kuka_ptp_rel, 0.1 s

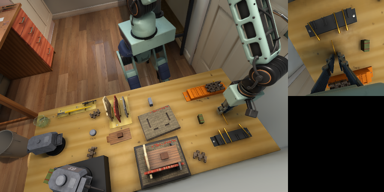R joints -16 48 -3 85 4 49 24, 572 138 28, -4 1 -100, -24 -97 0, 16. Torso joints 350. Base. Camera 677 -258 619, -49 15 -86, 42 90 -8

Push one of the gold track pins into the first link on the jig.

PTP_REL {A1 -0.06, A2 0.12, A3 0.01, A4 0.24, A5 0.02, A6 -0.37, A7 0.04}
